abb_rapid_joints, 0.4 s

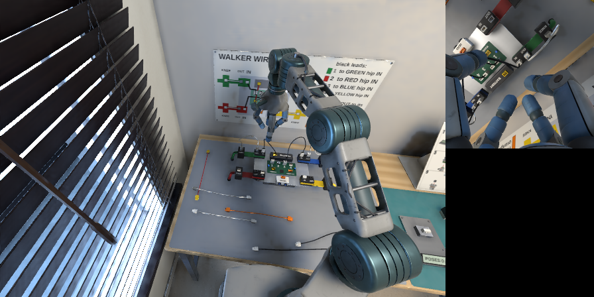R joints 36 -62 49 45 5 86 18, 657 117 250, 1 0 -100, 100 4 1, 69, tips 0 -70 157, 22 0 158, 0 18 157, -18 0 157. Torso joints 578. Base. Camera 17 178 806, 65 13 -75, 19 -98 0
MoveAbsJ [35.8,-61.6,48.9,44.6,4.9,86.3,18.4], vmax, fine, tool0;
g_MoveTo 69.4;
Set_thumb [0.0,-70.3,157.5];
Set_index [21.8,0.0,158.3];
Set_middle [0.0,18.1,157.4];
Set_ring [-18.3,0.0,157.3];
Set_torso [578.2];
Set_base [0.0,0.0,0.0];

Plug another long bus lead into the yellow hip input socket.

MoveAbsJ [40.1,-64.0,45.3,50.1,-3.0,84.7,27.9], vmax, fine, tool0;
g_MoveTo 69.0;
Set_thumb [0.0,-70.2,157.2];
Set_index [17.6,0.0,157.6];
Set_middle [0.0,18.0,157.4];
Set_ring [-17.9,0.0,157.1];
Set_torso [576.1];
